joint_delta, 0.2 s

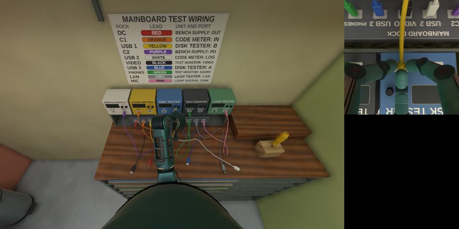R joints -7 16 114 -37 -98 -52, 601 -16 158, 83 1 -55, 27 87 42, 7, tips 0 -16 151, 13 8 152, -3 2 146. Torso joints 708. Base. Head 0 50. Camera 107 0 748, 64 0 -77, 0 -100 0

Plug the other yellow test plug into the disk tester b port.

R506521489507479474493t500514493i482489488m506497496 B500500500 E500499
